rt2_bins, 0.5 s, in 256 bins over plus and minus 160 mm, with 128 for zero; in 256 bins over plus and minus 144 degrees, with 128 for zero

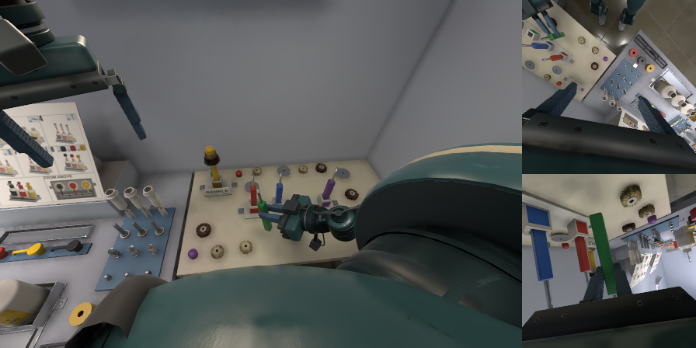R 341 -206 147, 77 46 -44, -52 86 0, 19. L 414 49 448, 0 0 -100, 0 100 0, 110. Base. Head -31 47. Camera 97 -41 621, 58 -35 -73, -52 -85 0

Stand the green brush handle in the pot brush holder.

0 122 66 156 133 120 103 252 128 128 128 128 128 128 0 128 128 128 128 128
